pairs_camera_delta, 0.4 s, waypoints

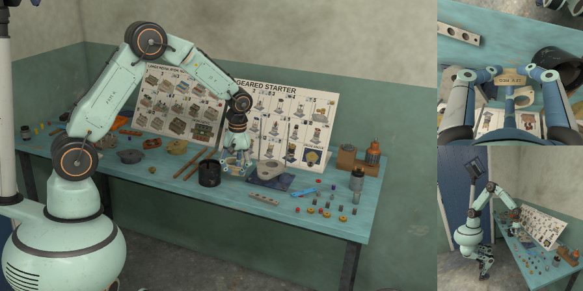R 59 81 1466, -2 90 44, -71 -32 62, 32, tips 0 -23 145, 19 11 145, -24 13 147. Base. Camera 783, 1 -90 -44

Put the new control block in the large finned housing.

position x=-53 y=-68 z=+38 rotation rx=-0.2 ry=+3.0 rz=+1.3 grip=-15 thumb thumb_x=+0 thumb_y=+2 thumb_z=+0 index index_x=-3 index_y=-1 index_z=-1 middle middle_x=+7 middle_y=-3 middle_z=-2 | base forward=+0 left=+0 turn_left=+0.0
